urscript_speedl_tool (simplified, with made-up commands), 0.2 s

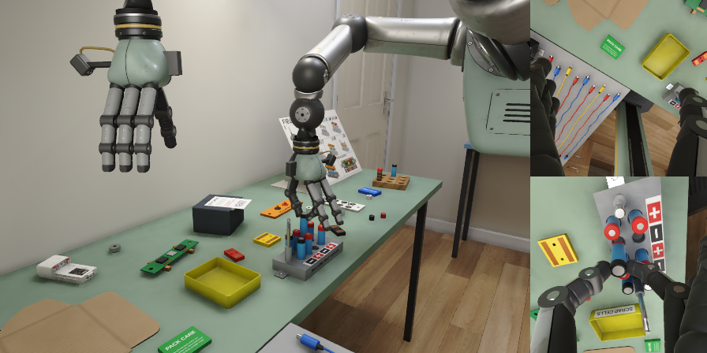R 90 319 816, 0 100 1, 67 1 -74, 12, tips 0 -16 144, 23 85 142, 0 14 146, -23 85 142. L -166 103 522, 1 100 0, 13 0 99, 126, tips 0 76 145, 23 -74 147, 0 -74 147, -23 -74 147. Base. Camera 428, 0 27 96, 100 1 0

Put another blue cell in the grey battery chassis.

right: speedl(in_tool([0.001, -0.003, 0.012, 0.00, 0.00, 0.00]), a=5)
right: rq_move(254)
right: set_thumb([0.000, 0.000, 0.000])
right: set_index([0.000, 0.000, 0.000])
right: set_middle([0.000, 0.000, 0.000])
right: set_ring([0.000, 0.000, 0.000])
left: speedl(in_tool([0.000, 0.000, 0.000, 0.00, 0.00, 0.00]), a=5)
left: rq_move(0)
left: set_thumb([0.000, 0.000, 0.000])
left: set_index([0.000, 0.000, 0.000])
left: set_middle([0.000, 0.000, 0.000])
left: set_ring([0.000, 0.000, 0.000])
set_base([0.000, 0.000, 0.00])
